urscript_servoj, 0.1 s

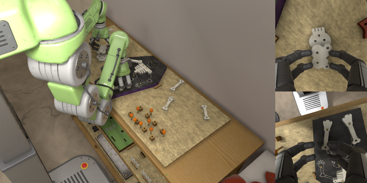R joints -37 10 7 102 105 164 65, 399 43 63, 0 0 -100, 22 98 0, 28, tips 18 -22 131, 18 22 131, -18 22 131, -18 -22 131. L joints 22 4 29 76 126 139 61, 485 365 42, 0 0 -100, -73 68 0, 40, tips 18 26 131, 18 -29 130, -18 -28 130, -18 29 131. Torso joints 782. Base. Camera -51 -669 893, 42 55 -72, 80 -60 2
servoj([-0.6456, 0.1686, 0.1219, 1.7758, 1.8363, 2.8696, 1.1335]) # right
rq_move(199) # right
set_thumb([0.018, -0.022, 0.131]) # right
set_index([0.018, 0.022, 0.131]) # right
set_middle([-0.018, 0.022, 0.131]) # right
set_ring([-0.018, -0.022, 0.131]) # right
servoj([0.3864, 0.0707, 0.5085, 1.3225, 2.2055, 2.4294, 1.0721]) # left
rq_move(175) # left
set_thumb([0.018, 0.026, 0.131]) # left
set_index([0.018, -0.029, 0.130]) # left
set_middle([-0.018, -0.028, 0.130]) # left
set_ring([-0.018, 0.029, 0.131]) # left
set_torso([0.782])
set_base([0.000, 0.000, 0.0000])

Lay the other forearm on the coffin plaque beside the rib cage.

servoj([-0.5049, 0.1029, 0.2817, 1.6825, 1.8283, 2.8778, 0.8280]) # right
servoj([0.2564, 0.0191, 0.5398, 1.3947, 2.1194, 2.5417, 1.2816]) # left
rq_move(205) # left
set_thumb([0.018, 0.020, 0.128]) # left
set_index([0.018, -0.020, 0.127]) # left
set_middle([-0.018, -0.020, 0.127]) # left
set_ring([-0.018, 0.020, 0.127]) # left
set_base([0.000, 0.000, 0.0002])
